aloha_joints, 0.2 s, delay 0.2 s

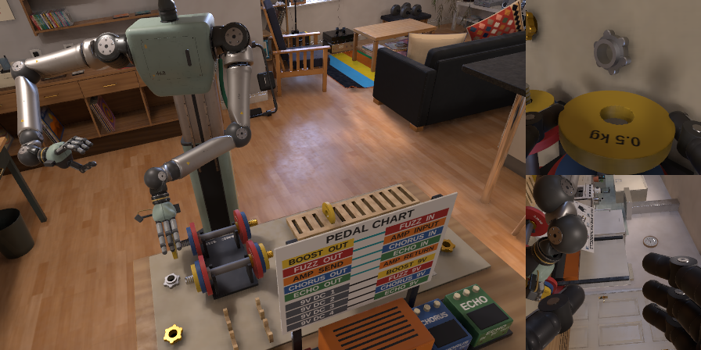R joints 36 86 -75 103 17 65 66, 441 -276 370, 18 98 4, -1 -4 100, 45, tips 0 -32 145, 23 31 146, 0 31 146, -23 31 147. L joints 32 2 -67 74 37 -78 48, 615 -11 103, 58 19 -79, -75 -26 -61, 78, tips 0 51 145, 23 -77 145, 0 -44 147, -23 -78 145. Torso joints 922. Base. Camera 1453 372 980, -81 -5 -59, -1 100 -8
[0.553, 0.042, -1.176, 1.295, 0.642, -1.356, 0.833, 0.62, 0.000, 0.051, 0.145, 0.023, -0.077, 0.145, 0.000, -0.044, 0.147, -0.023, -0.078, 0.145, 0.624, 1.494, -1.314, 1.803, 0.298, 1.127, 1.147, 0.36, 0.000, -0.032, 0.145, 0.023, 0.031, 0.146, 0.000, 0.031, 0.146, -0.023, 0.031, 0.147, 0.922, 0.000, 0.000, 0.000]

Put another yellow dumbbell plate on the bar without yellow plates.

[0.564, 0.048, -1.195, 1.299, 0.657, -1.380, 0.835, 0.50, 0.000, 0.022, 0.141, 0.023, -0.078, 0.145, 0.000, -0.003, 0.136, -0.023, -0.078, 0.145, 0.624, 1.494, -1.314, 1.803, 0.299, 1.127, 1.147, 0.36, 0.000, -0.032, 0.145, 0.023, 0.031, 0.146, 0.000, 0.031, 0.146, -0.023, 0.031, 0.147, 0.922, 0.000, 0.000, 0.000]
